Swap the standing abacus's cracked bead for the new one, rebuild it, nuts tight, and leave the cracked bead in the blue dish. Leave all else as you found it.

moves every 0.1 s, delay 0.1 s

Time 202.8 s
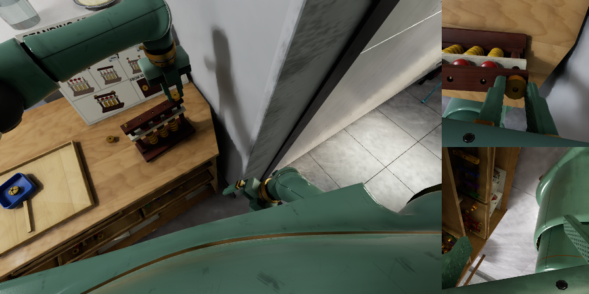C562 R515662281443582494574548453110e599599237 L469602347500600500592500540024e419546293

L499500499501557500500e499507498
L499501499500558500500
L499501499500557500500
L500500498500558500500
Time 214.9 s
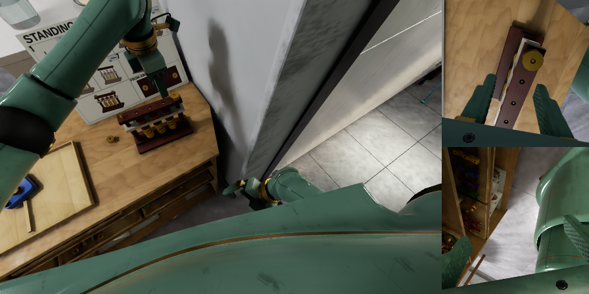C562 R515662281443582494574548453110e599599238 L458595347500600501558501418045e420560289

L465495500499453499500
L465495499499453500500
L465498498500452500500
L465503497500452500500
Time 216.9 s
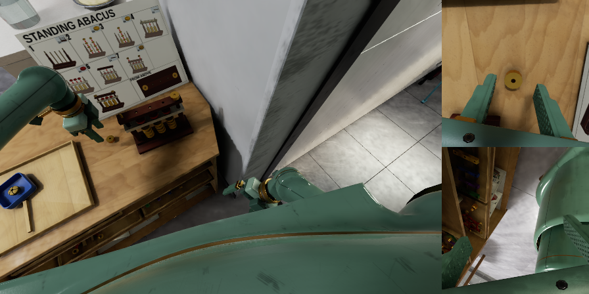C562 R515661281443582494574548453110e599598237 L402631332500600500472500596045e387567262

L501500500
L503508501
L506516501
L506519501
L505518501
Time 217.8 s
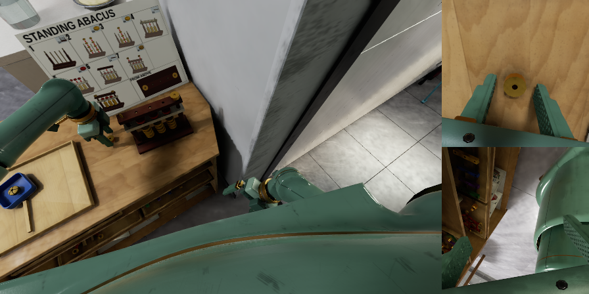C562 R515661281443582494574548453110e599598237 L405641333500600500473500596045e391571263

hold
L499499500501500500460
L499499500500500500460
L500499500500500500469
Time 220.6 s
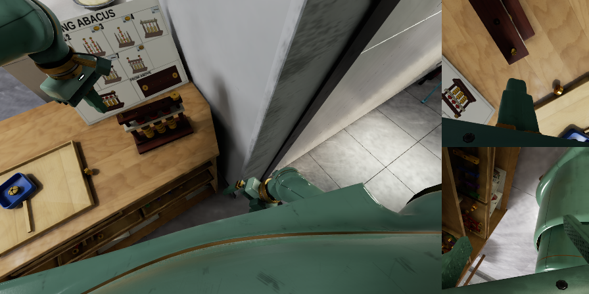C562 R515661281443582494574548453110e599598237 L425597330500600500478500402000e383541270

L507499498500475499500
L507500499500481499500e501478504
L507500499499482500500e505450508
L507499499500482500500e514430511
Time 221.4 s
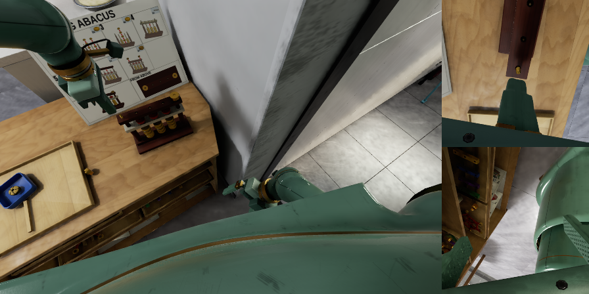C562 R515661281443582494574548453110e598598238 L429596329500600500539500408000e392509276

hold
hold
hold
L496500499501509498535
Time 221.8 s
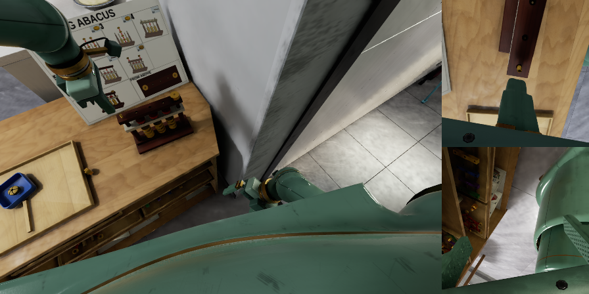C562 R515661281443582494574548453110e599598237 L429596329500600500539500408000e393508276

L491500499502518495500
L487500499502528492500e481516486
L484500499501536490500e480521486
L482502499500541489500e482524487
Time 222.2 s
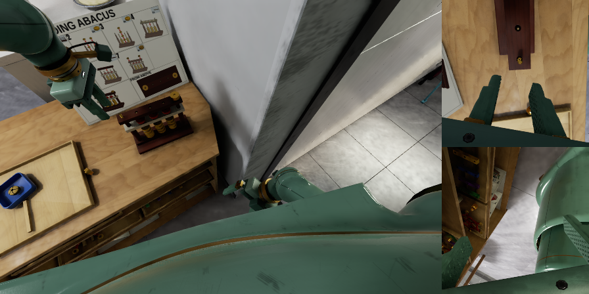C562 R515662281443582494574548453110e599599238 L425597329508600501510500400035e388512272

L480506496499543488500
L480510493497543488500
L479513490495544489500
L480519485493544491500
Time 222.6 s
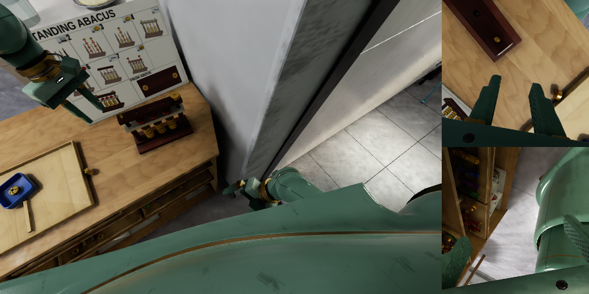C562 R515662281443582494574548453110e599599238 L417600327522597487451500413035e382523268

L480524482491545492500
L481529478490544493500
L480532476489544495500
L480533475489543497500
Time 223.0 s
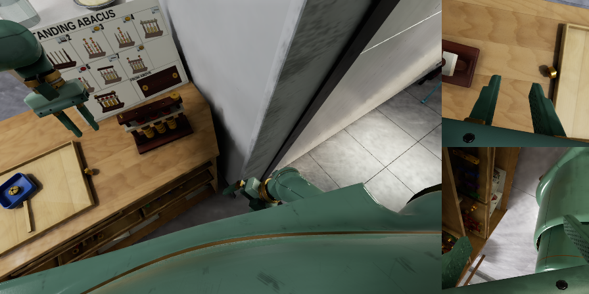C562 R515662281443582494574548453110e599598237 L408610319517591461408500460035e385533273

L480533475489543499500
L482530477490539501500
L484526480491535502500
L488521484493528503500e506511503
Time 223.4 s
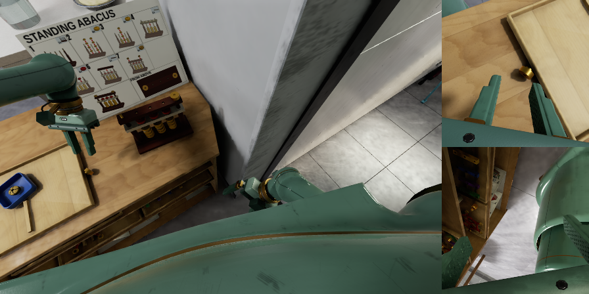C562 R515662281443582494574548453110e599599238 L400624309490583445402501518035e390544277

L492514489495520502500e504506502
L495507494497511502500
hold
hold
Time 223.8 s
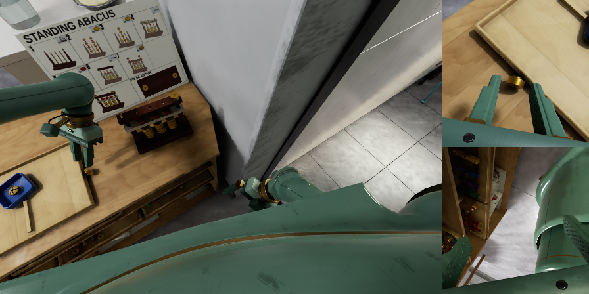C562 R515662281443582494574548453110e599599238 L397629305474579444409500542035e392547278

hold
L500503500502501499500
L500506500503503499500
L500509500504505498500
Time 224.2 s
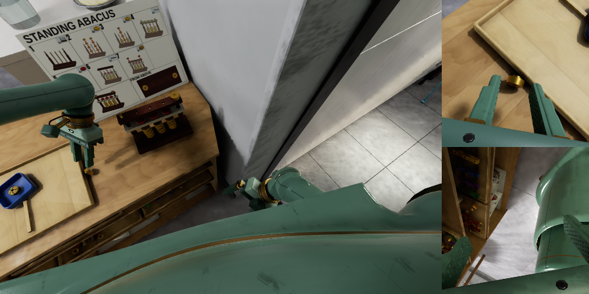C562 R515662281443582494574548453110e599599238 L397630305474580445410500543035e392547277

L500511500504506498500
L500513500505507498500
L500513500505506497500
L499511499504505498500
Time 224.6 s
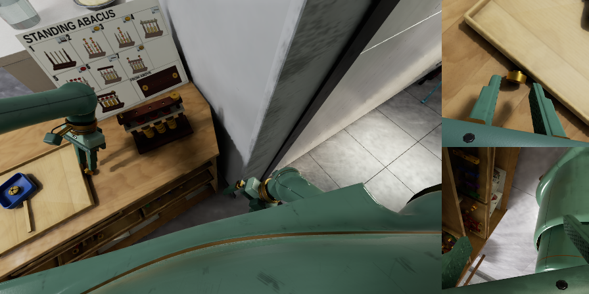C562 R515662281443582494574548453110e599599238 L397635306472584453414500551035e390550275

L499510497502503499500
L498509496501502499500
L497509496
L497509495
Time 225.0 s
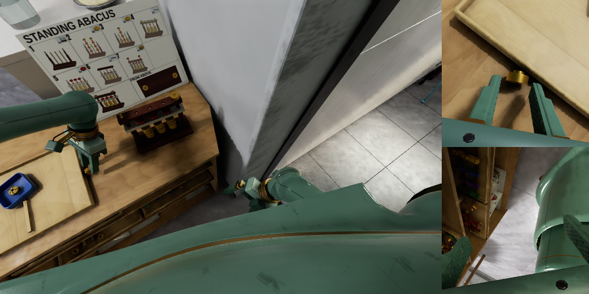C562 R515662281443582494574548453110e599599238 L396639305472585456416500555035e389552273

L497508495
hold
L500501499
hold
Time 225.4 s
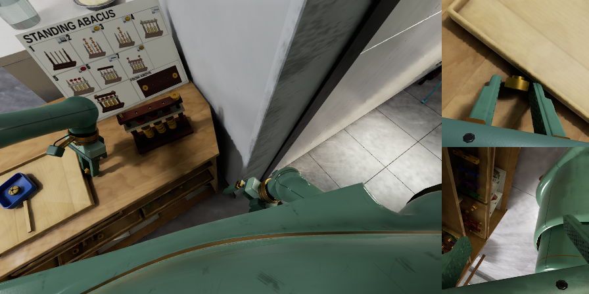C562 R515662281443582494574548453110e599599238 L395642303472585456416500554035e388554272

L500500500500500500465
hold
hold
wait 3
L502493502
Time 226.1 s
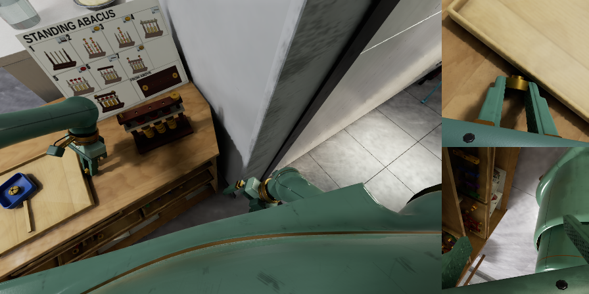C562 R515662281443582494574548453110e599599238 L395642303472585456416500554024e388554272

L504487504
L504484506
L503485506
L502490503
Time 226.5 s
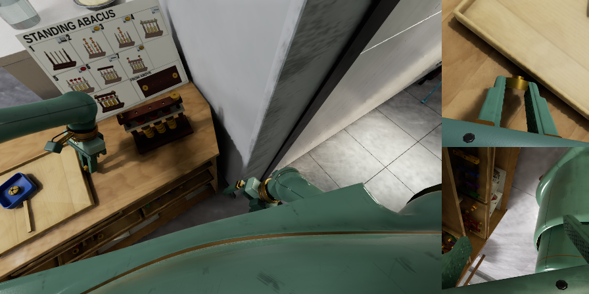C562 R515662281443582494574548453110e599599238 L396638305472586456416500555024e388551272

hold
hold
hold
hold
L503499500506494497500
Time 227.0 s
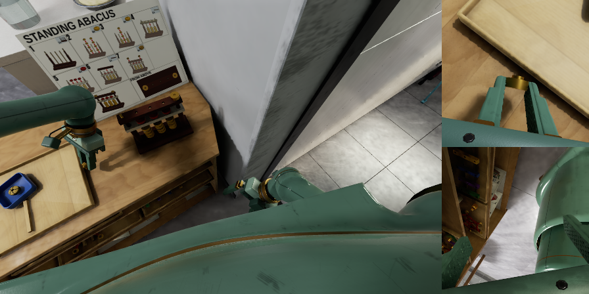C562 R515662281443582494574548453110e599599238 L397635306472585456416500554024e388550273

L506499501513488493500
L508499501521481490500
L510499501527476489500
L511499501532473491500
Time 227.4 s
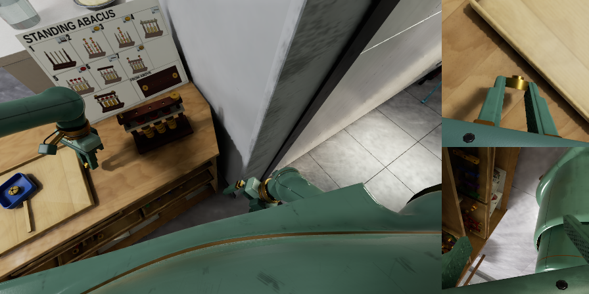C562 R515662281443582494574548453110e599598237 L399635306485593468409499541024e381549266

L512499502534472493500
L513499502535472497500
L513498501535471500500
L514498501535472503500
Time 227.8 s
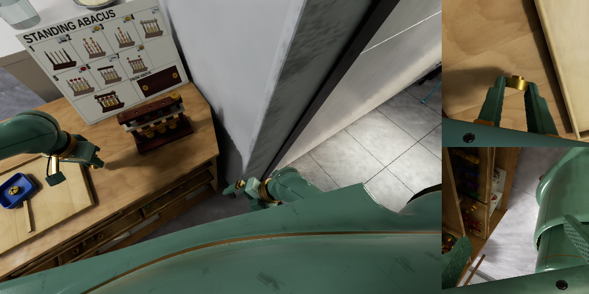C562 R515662281443582494574548453110e599599238 L404635307498599512400498501024e371548245

L514499501534473506500
L513499502531475509500
L512498502527477511500
L509500502521482510500
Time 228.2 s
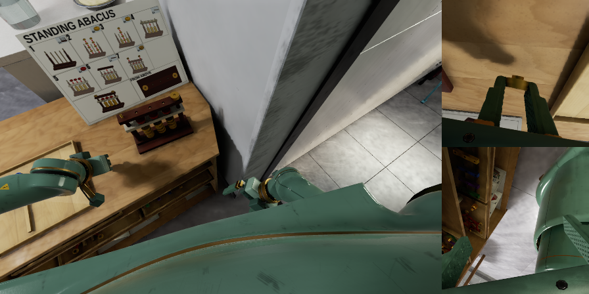C562 R515662281443582494574548453110e599599238 L409635307478583551407499463024e371557238

L506504501515487507500
L503510500508494504500
L502514500e507510506
L501512500
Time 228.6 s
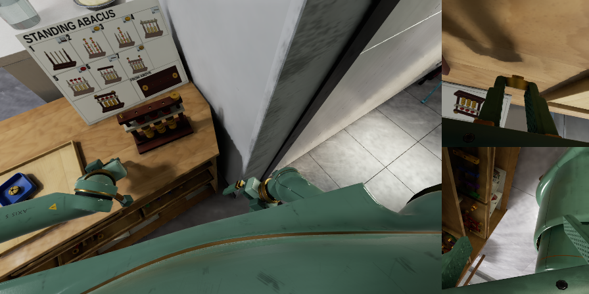C562 R515662281443582494574548453110e599599238 L411637308459567562416500445024e377569240

L500508500
hold
hold
hold
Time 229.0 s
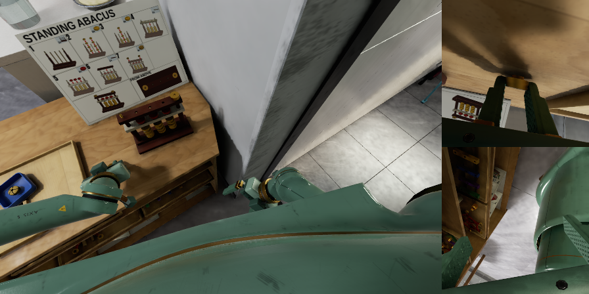C562 R515661281443582494574548453110e599598238 L412640308459567562416500445024e378570241

L500501499500499500522
hold
L500500500
hold
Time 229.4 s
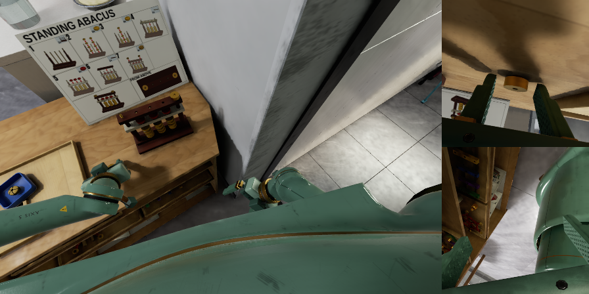C562 R515661281443582494574548453110e599598238 L412641307459567562417500444046e378571241

hold
hold
L501489500499500499500
L501480500497498498500
L501481499492492494500
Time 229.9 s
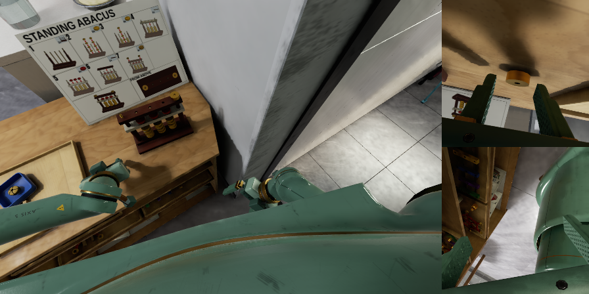C562 R515661281443582494574548453110e599598237 L412638308459568561417500444046e378570241

L501488498487486489500
L503493498481479482500e501490517
L504494497477474476500e501486520
L505494497477471472500
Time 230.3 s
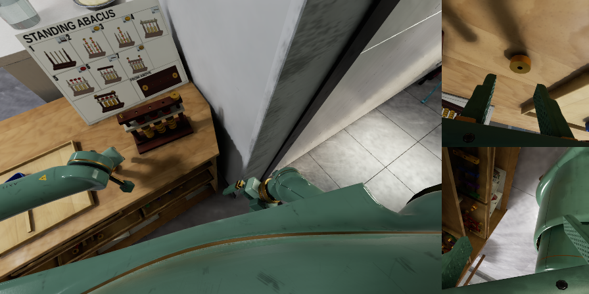C562 R515661281443582494574548453110e599599238 L413633307463586536432501427046e377567244

L507494497480472470500
L506494498486476473500
L504494499491481478500
L502497499495489487500
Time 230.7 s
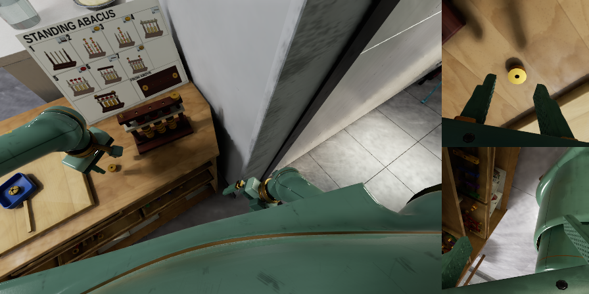C562 R515662281443582494574548453110e599599238 L415631306492600504463501407046e376562248

hold
hold
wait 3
L499500499
hold
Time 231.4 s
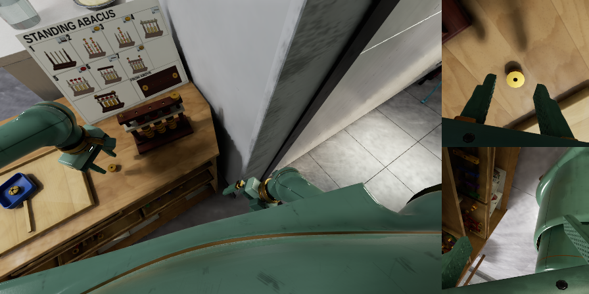C562 R515662281443582494574548453110e599599238 L415631306500600500469500405046e375561247

hold
hold
L497508500
L495516500
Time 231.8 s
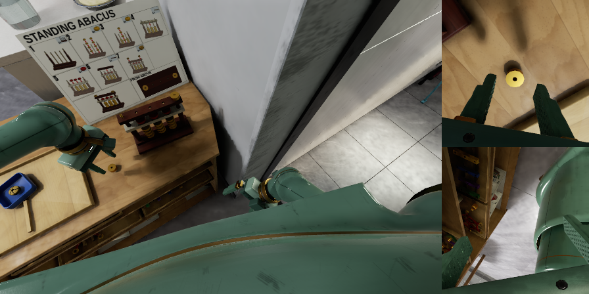C562 R515662281443582494574548453110e599599238 L415631306500600500469500405046e375561246

L495519500
L496517500
L497517500
L498514500
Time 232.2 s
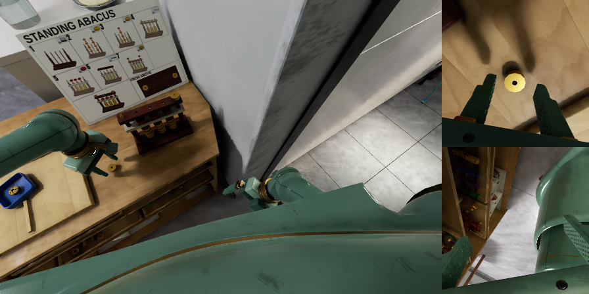C562 R515662281443582494574548453110e599599238 L413638306500600500469500405046e376564246

L500508500
hold
hold
L500499500500500500460
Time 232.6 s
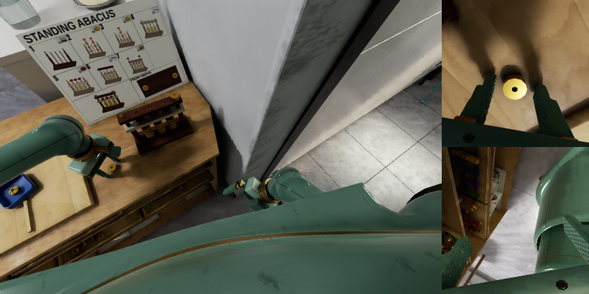C562 R515662281443582494574548453110e599599238 L413642306500600500469500405046e377566246

L500500500500500500460
L500500500500500500466
hold
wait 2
L500490500500499500500
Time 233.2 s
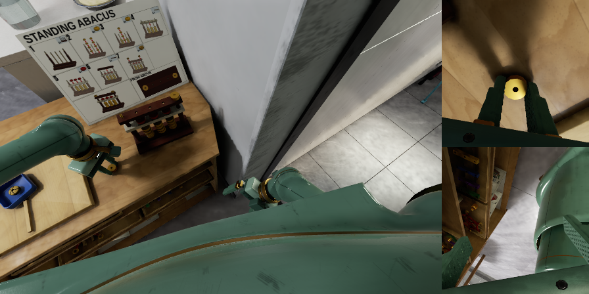C562 R515662281443582494574548453110e599599238 L413642306500600500469500405024e377565246

L501480502500498500500
L502472508500496500500
L504468513500493500500
L505462519500489500500
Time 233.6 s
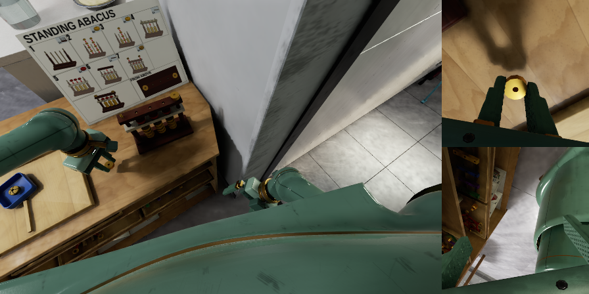C562 R515662281443582494574548453110e599599238 L413635307500600500472500404024e376563247

L507457522499487500500
L508453525499486500500
L508453525500486500500
L509454525500484500500
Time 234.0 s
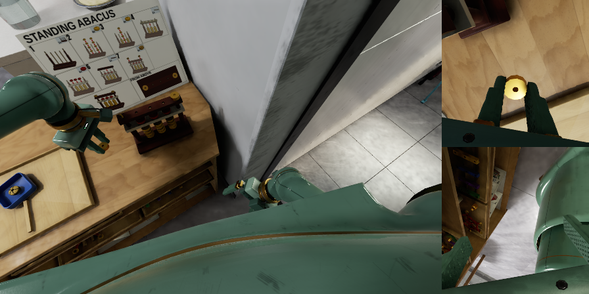C562 R515662281443582494574548453110e599599238 L416618316500600500490500401024e377556255

L512457523500483500500e508473526
L515469518500484500500e507460524
L518482512500486499500e507440522
L517488508500487499500e513428521
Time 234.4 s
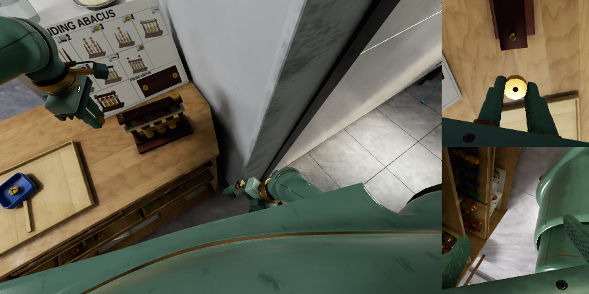C562 R515662281443582494574548453110e599598237 L420601325500600500513500401024e380543265

L515489506500486499500e521427519
Re501500500 L516492505500485500500e531431519
L513495504500486500500e533446516
L506497503500492501500e521470508
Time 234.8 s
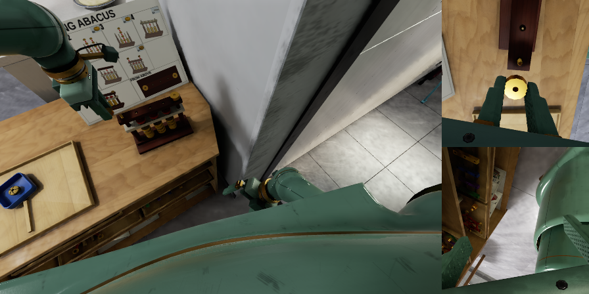C562 R515662281443582494574548453110e599599238 L428597328500600500533500406024e389514274

hold
L499500499500500500500
hold
L502500499
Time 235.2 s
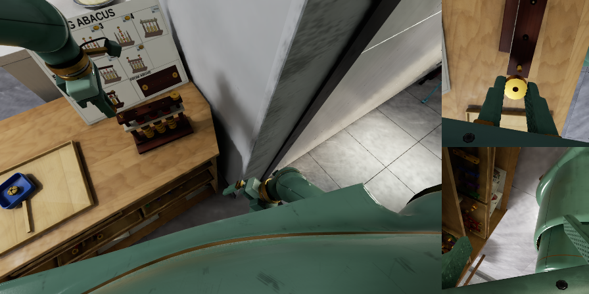C562 R515661281443582494574548453110e599598237 L429596329500600500540500408024e394506276

L505501501
L507503502
L507504502
L505504501e504499503
